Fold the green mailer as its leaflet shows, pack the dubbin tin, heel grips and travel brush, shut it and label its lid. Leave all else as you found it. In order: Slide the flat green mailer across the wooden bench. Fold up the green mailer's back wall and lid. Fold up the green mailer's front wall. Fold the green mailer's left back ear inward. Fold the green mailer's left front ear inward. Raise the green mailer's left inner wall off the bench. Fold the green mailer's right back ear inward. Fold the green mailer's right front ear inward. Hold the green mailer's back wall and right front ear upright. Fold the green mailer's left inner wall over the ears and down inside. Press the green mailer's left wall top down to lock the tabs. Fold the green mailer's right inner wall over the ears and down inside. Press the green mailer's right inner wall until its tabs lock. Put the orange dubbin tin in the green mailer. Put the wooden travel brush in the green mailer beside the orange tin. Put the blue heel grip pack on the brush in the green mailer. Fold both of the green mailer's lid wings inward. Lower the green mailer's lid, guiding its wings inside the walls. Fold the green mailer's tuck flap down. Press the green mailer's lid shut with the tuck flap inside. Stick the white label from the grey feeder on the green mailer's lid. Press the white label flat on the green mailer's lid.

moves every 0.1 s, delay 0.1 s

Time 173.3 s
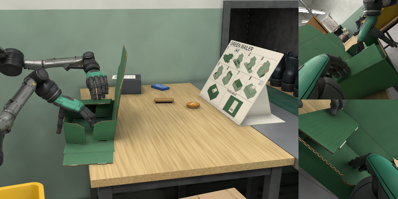C517 R436614529505600501597495526096t515488623i521606624m504606625r488607622l472604602e395585439 L447598574517587454472549583068t515495624i521412625m504412625r488412622l473411609e353569610

R501510500
hold
Rt500499500m500500501 Lm500510500
Lm501510500
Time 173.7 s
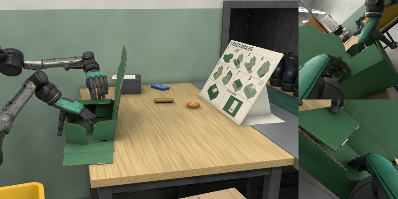C517 R436615529507600502596492525096t515488623i521606624m504606624r488607622l472604602e395585439 L446598574517587454472549583068t515495624i521412625m503412625r488412622l473411609e353569610

L500507502
Rt500501500
L500507504
Rm500500502 L500508505
Rt500502501 L500509507
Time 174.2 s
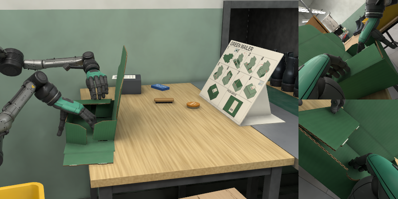C517 R436615529508600502596492526096t515487622i521606624m504607625r488607622l472604602e394585439 L446598574517587454472549583068t515495624i521412625m504411625r488412622l473411609e353569610

L500509507
L500510507
L499511507m500513499
L499511506m500514499
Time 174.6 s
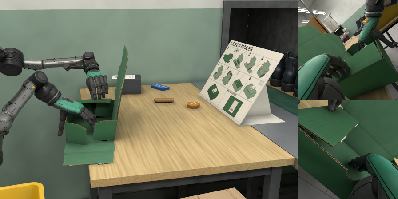C517 R436615529508600502596491526096t515488623i521606624m504606625r488607622l472604602e394585439 L446599576518587454472549582070t515495624i521411625m504409625r488412622l473411609e353569611

L500512506i500501500m500515499
L500513506i500502501m500516499
L500513505m500517499
Rm501501501 Li500502501
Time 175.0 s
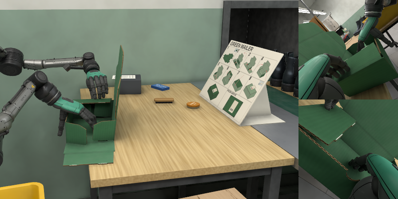C517 R436615529508600502596491525096t515488623i521606624m504606625r488607622l472604602e394585439 L446599578518587454472550582069t515495624i521411625m504409625r488412622l473411609e353569611

Lm501516499
Lm501517500
Rt500499500
L501510502503502503500i500501500
L506509501503515503500
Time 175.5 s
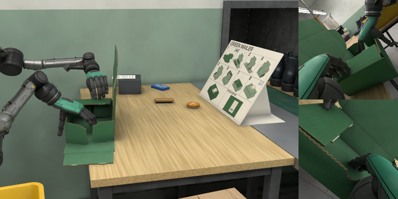C517 R436615529508600502596491525096t515488623i521606624m504606626r488607622l472604602e394585439 L446599578518587454472550582068t515495624i521412626m504411625r488412622l473411609e353569611

L512506499504529502500m501517499
L509505493503524502500
L501505487
Rm500501500 L494507483503499502500i500499499m500508500e490506503
